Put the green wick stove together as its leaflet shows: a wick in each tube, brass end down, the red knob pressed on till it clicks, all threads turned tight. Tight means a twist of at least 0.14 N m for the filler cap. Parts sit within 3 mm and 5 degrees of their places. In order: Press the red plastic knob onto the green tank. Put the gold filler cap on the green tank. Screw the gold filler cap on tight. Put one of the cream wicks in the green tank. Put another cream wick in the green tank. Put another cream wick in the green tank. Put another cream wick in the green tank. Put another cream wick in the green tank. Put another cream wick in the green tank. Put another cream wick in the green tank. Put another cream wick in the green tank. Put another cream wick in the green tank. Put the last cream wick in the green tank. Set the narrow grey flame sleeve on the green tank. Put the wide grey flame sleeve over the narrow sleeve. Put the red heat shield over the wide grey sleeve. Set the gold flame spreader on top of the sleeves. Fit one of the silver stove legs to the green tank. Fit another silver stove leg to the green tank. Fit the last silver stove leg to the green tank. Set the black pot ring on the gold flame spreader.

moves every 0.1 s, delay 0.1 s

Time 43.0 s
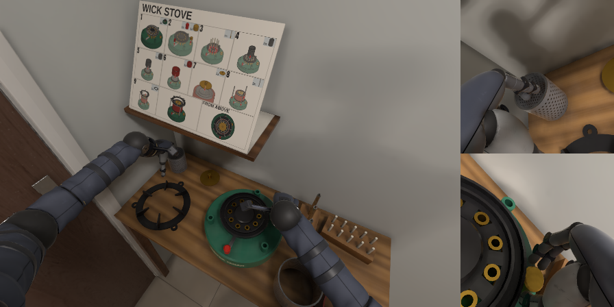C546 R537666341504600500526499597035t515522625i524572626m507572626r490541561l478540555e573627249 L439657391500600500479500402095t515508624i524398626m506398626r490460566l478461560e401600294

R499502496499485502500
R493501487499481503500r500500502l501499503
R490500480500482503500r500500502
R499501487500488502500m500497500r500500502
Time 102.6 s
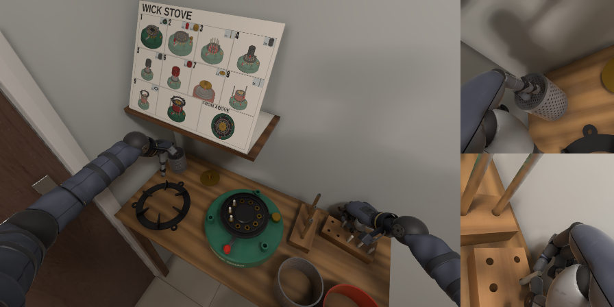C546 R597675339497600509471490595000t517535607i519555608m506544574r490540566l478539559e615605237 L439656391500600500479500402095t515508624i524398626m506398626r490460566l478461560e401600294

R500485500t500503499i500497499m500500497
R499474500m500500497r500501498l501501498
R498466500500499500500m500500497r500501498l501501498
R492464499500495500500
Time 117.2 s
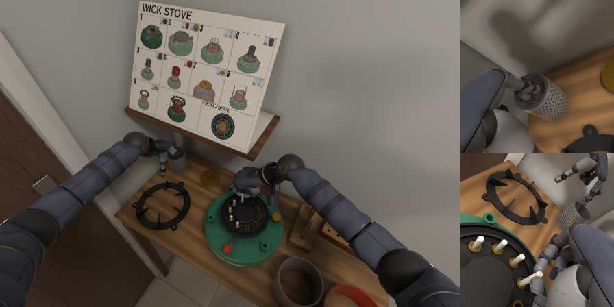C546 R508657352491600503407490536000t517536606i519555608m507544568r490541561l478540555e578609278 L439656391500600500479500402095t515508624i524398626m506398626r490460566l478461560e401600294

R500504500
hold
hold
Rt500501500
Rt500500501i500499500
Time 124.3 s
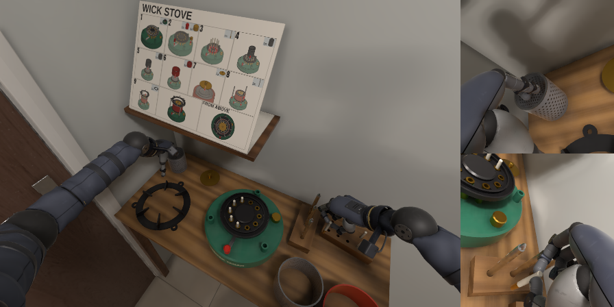C546 R564646324494600508442490581000t518535606i519554608m507543569r490541561l478540555e621599233 L439656391500600500479500402095t515508624i524398626m506398626r490460566l478461560e401600294

R445487503500492500500
R446488505500492501500
R445490507500493501500
R445492507500493500500
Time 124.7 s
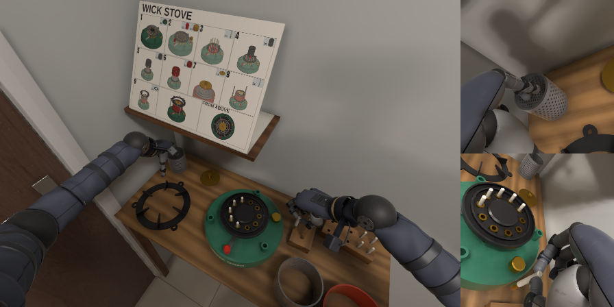C546 R541641326493599507433490574000t518535606i519554608m507543569r490541561l478540555e611608245 L439656391500600500479500402095t515508624i524398626m506398626r490460566l478461560e401600294

R445496507500494500500
R446499506500494500500
R451505504500494500500
R460511502500495500500
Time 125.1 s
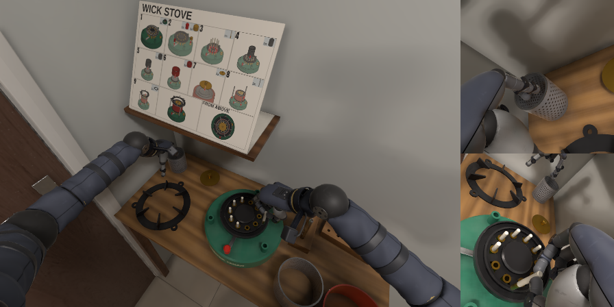C546 R518641329493600506427490567000t518535606i519554608m507543568r490541561l478540555e597614257 L439657391500600500479500402095t515508624i524398626m506398626r490460566l478461560e401600294

R476514501500497501500
R490514500
R499509499
hold
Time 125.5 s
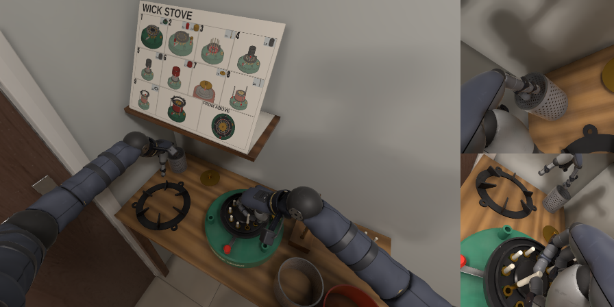C546 R511646329492600506425490565000t518535606i519554608m507543568r490541561l478540555e592616258 L439657391500600500479500402095t515508624i524398626m506398626r490460566l478461560e401600294

hold
hold
R500502500
R500504499
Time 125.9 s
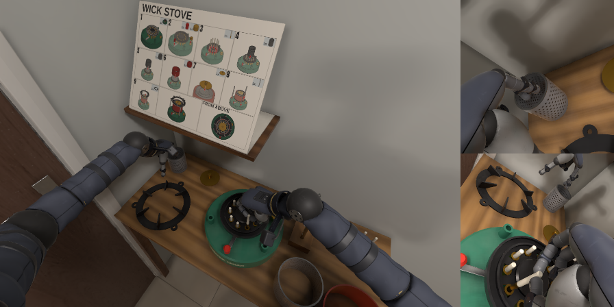C546 R512646329492599506425490565000t518535606i519554608m507543568r490541561l478540555e592616258 L439657391500600500479500402095t515508624i524398626m506398626r490460566l478461560e401600294

R500506499
R500506500
R500504500
hold
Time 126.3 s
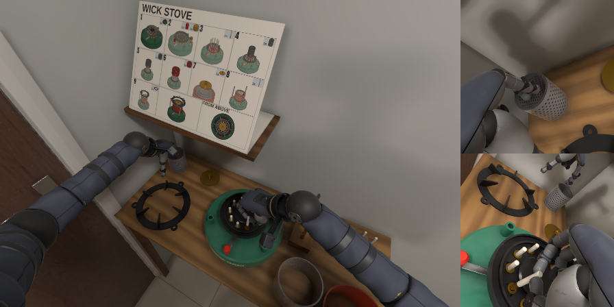C546 R512649329492599506425490565000t518535606i519554608m507543568r490541561l478540555e592617257 L439656391500600500479500402095t515508624i524398626m506398626r490460566l478461560e401600294

R501501500500500499500
R501500500
hold
hold
hold
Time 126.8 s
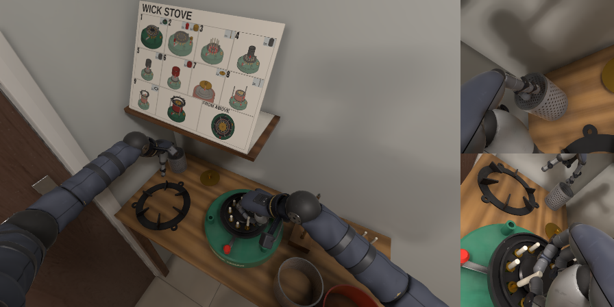C546 R512649329493600506425490565000t518535606i519554608m507543568r490541561l478540555e592617257 L439657391500600500479500402095t515508624i524398626m506398626r490460566l478461560e401600294

R500511499
R499523499
R499527499
R500522500
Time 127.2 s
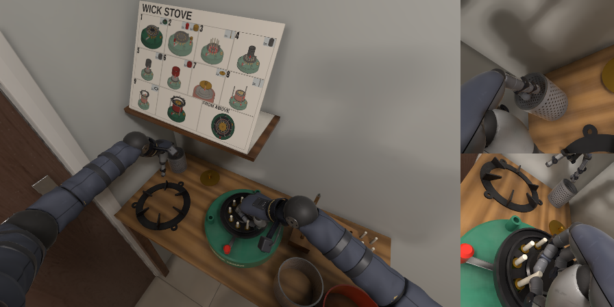C546 R512656329493600506425491565000t518535606i519554608m507543568r490541561l478540555e590618255 L439656391500600500479500402095t515508624i524398626m506398626r490460566l478461560e401600294

R500513500
hold
R500500500
hold
Rt501502499i500498499r500500499
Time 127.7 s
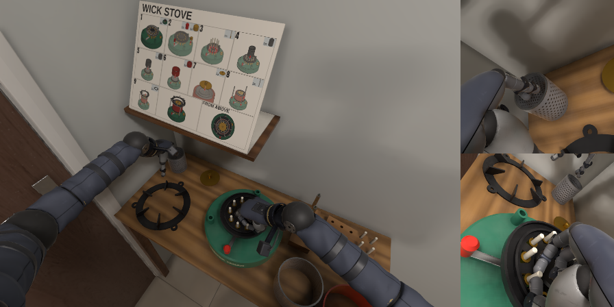C546 R512660329493600506425490565000t518535606i519554608m507543568r490541561l478540555e590619255 L439657391500600500479500402095t515508624i524398626m506398626r490460566l478461560e401600294

Rt500501500i500499500r500500499
Rt500499500i500501500r500500501
Rt500498500i500502500r500500501
Rt500496501i500504499
